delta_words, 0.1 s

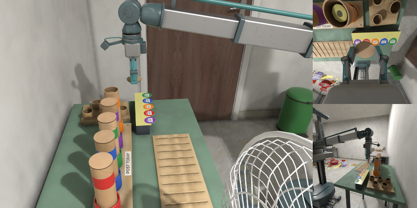R -82 384 835, 0 100 0, -10 0 100, 52. Base. Camera 599, 0 51 86, 100 0 0

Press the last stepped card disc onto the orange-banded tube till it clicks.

R left 49 up 19 near 40 tipaway 0 close 8 B500500500
